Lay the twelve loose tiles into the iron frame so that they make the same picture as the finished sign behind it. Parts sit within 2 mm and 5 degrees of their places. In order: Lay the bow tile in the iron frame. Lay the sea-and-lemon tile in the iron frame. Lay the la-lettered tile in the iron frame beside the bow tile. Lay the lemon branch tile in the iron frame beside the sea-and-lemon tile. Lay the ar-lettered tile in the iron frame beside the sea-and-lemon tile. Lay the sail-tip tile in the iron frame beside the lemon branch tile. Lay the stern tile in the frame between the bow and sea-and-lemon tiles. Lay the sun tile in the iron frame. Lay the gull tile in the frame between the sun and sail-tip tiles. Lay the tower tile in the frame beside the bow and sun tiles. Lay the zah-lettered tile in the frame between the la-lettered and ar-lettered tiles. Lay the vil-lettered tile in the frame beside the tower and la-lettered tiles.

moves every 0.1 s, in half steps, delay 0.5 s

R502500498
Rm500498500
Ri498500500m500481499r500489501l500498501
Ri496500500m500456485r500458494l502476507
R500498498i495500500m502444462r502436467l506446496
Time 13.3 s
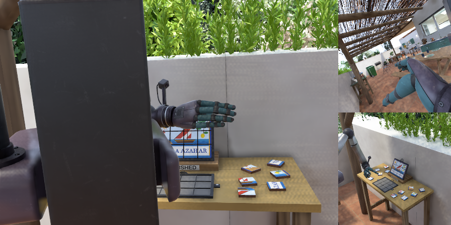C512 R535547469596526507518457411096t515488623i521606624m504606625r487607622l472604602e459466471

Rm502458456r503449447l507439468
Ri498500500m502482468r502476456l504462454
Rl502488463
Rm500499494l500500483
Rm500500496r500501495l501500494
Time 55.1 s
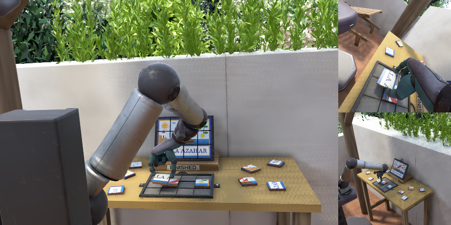C512 R490610520492600497402493520032t515513624i515576625m506545563r490542556l478542551e496523444

hold
hold
R497498499
hold
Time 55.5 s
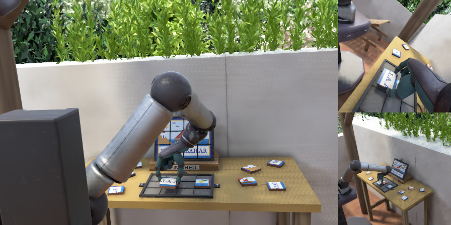C512 R492612518490599492401491513032t515513624i515576625m506545563r490542556l478542551e500527447

hold
R497500499
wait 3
R497510497499500498500
R496522495
R496526495497498499500
R498520496
R499512498499500498500
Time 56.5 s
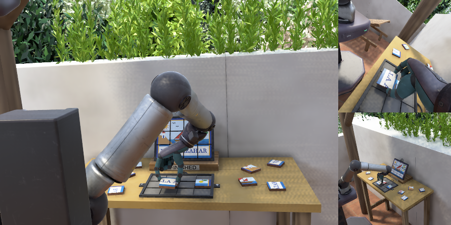C512 R492612518490599492401491513032t515513624i515576625m506545563r490542556l478542551e500527447

R499506498
R502502495
R503502492498500496500
R503504492493500494500
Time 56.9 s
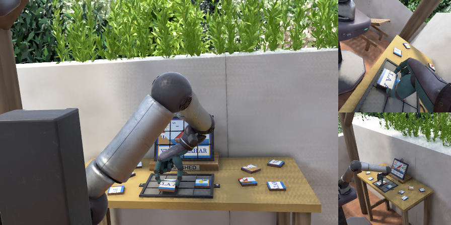C512 R492615517490599490401492513032t515513624i515576625m506545563r490542556l478542551e501528448

R500506494488502492500
R498506496486502493500
R499504498487500495500t500518497i502484497r500501500
R500504500490500498500t501506500i501494500
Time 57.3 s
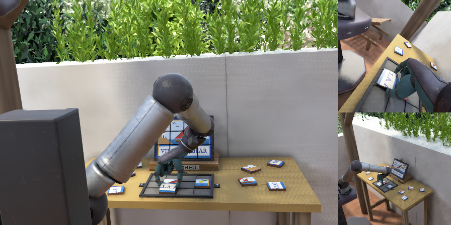C512 R492617517491599490401493513032t515513624i515576625m506545563r490542556l478542551e501528448

R500504500491500499500t501498500i500501500r500499500
Rt501496500i500502500r500499500
Rt501494500i500504500
Rt501493500i501508500m500499505r500500503l501498502
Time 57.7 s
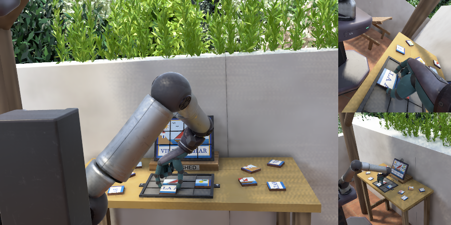C512 R492618516495599484401498514032t514513624i514576625m506545563r490542556l478542551e500527451

Rt500497500i501508500m500498507r500499504l500499503
Ri501504500m500498508r500499508l501498506
R497496499m500500506r500499506l500499503
R497486499m500501504l501498503
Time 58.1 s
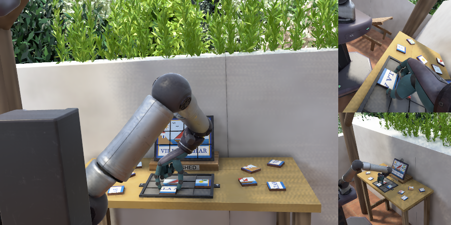C512 R492619516496598479401499515036t515511624i514580625m506545563r490541556l478542551e500528453

R495472498502498499500r500500502l501499503
R476460504512492497500r500500502
R447454509524484494500m500500501l500500502
R410458518536474492500
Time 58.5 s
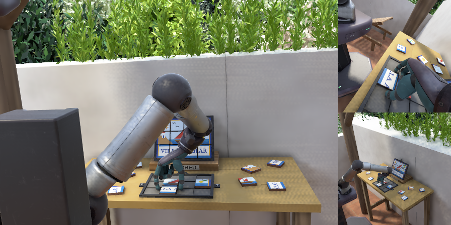C512 R492619516496598479401499515043t515507624i515587625m506542571r490540562l478540555e500528453

R381468526544464490500
R363478531544458492500
R360486533540456496500
R360492534530456500500
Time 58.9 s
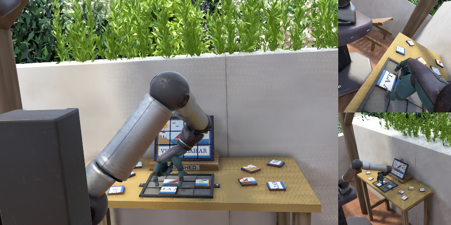C512 R490614517497598483401499512043t515507624i515587625m506544573r490540566l479539559e496524450

R361496536523456503500
R360500539517456504500
R360506539509456507500
R363512540503456507500
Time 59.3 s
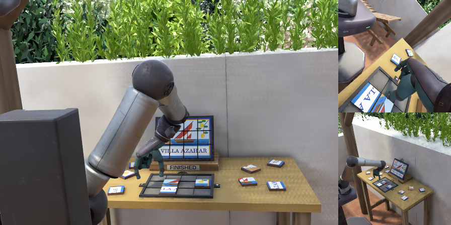C512 R470608523504600508401505490043t515507624i515587625m506544574r490540566l479539559e487517447

R365516541496456506500
R371520539493458505500
R380522535491462504500
R405520527490470502500
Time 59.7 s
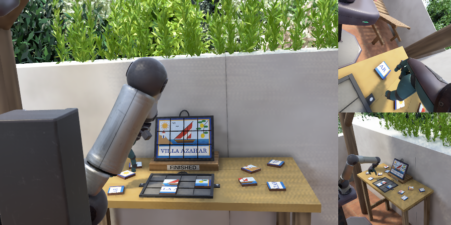C512 R444608530498598522407507464043t515507624i515587625m506544574r490540566l479539559e486519457

R432516520492478501500
R465510510
R486504504498494501500
hold
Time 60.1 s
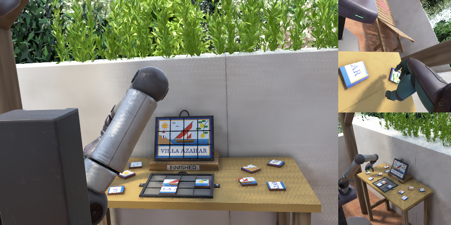C512 R420611538489598518420502440043t515507624i515587625m506544574r490540566l479539559e484528479

R501498497
hold
hold
hold
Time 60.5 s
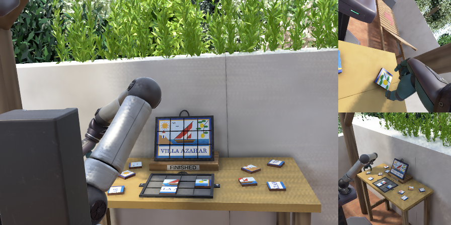C512 R409614541487598512428499431043t515507624i515587625m506544574r490540566l479539559e480534489

hold
R504496498
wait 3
R501510497
R501520497
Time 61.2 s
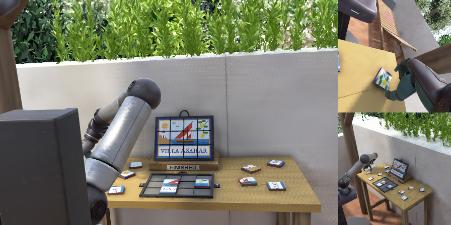C512 R409614541487598511428498430043t515507624i515587625m506544574r490540566l479539559e480534489

R501526497
R501524497
R501520497
R501516497t500506500i500494500
R501510497t500512500i500488500
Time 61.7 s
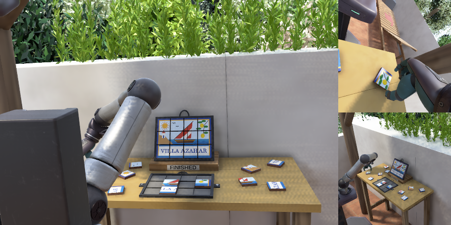C512 R409615541487598511428498430043t515507624i515587625m506544574r490540566l479539559e480534490

R501506497i500488500
Rt500511500i500489500
Rt501503500i501497500
Rt501512499i501489498m500500497r500500498l500501498
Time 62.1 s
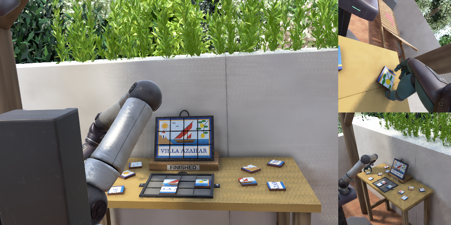C512 R409619541487598511429498430043t515507624i515586625m506544574r490540566l479539559e480536491

Rt502520497i502481496r500500497l501500497
Rt502522497i502480496m500500497l501501497
R499500498t502524496i502478496m500500497r500500497l501501498
R499490498m500500497r500500497l501501498
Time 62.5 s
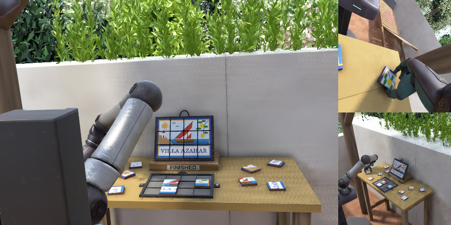C512 R409620541487598512428499430033t514512625i515578626m506544574r490540566l479539559e480536491

R501478497498502501500m500500497l500500498
R514462496501514502500t502524496i503478495m500500497r500500497l500500498
R531456496502530504500
R552460494500550506500m500500497r500501497l500501498
R566470492499566507500
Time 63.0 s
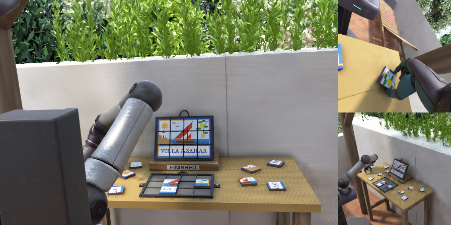C512 R409620541487598512428499430032t515513625i515576625m506544570r490540563l479540556e480536491

R574478491499574509500m500500497r500501498l500501498
R579482491499578509500
R579484491499578509500
R579484491499578509500m500501499r500501499l500501499
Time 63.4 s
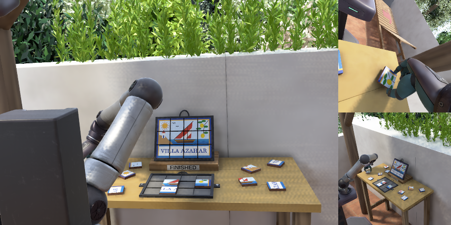C512 R412614541487598513421498439032t515513624i514576626m506544566r490540560l479540553e483530483

R577486492499578509500
R577488492499578509500
R578488494499578509500r499501499
R578490494499578509500e455466423
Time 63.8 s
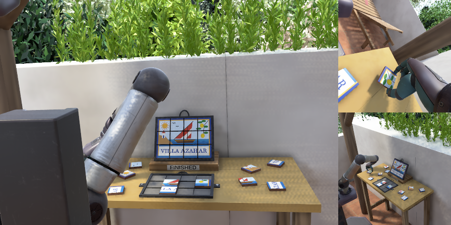C512 R425610540489598518402493480032t515513624i515576626m506544563r490541557l478541551e487522464

R577490492499578509500e447468431
R577492492498578512500e443472441
R575492493498578512500
R576494494498578510500
